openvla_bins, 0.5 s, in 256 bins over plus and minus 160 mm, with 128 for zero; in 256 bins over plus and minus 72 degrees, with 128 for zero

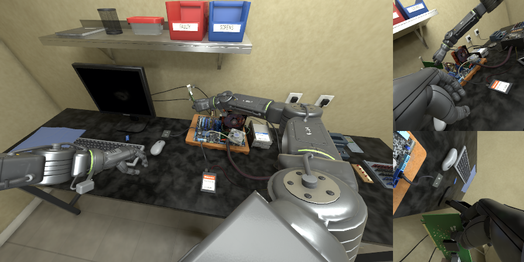R 1 -143 769, -36 -31 88, -88 41 -22, 0, tips 12 35 103, 20 42 105, 6 43 105, -8 36 47, -18 35 43. L -183 119 444, 34 65 68, -56 72 -41, 17, tips 13 -25 104, 20 -54 105, 6 -55 105, -8 -34 56, -18 -33 50. Camera 644, 0 -72 -70

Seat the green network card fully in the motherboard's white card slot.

135 135 152 101 139 149 0 128 128 128 128 128 128 128 128 128 128 128 128 128 128 128 128 128 128 128 128 128 53 128 128 128 128 128 128 128 128 128 128 128 128 128 128 128
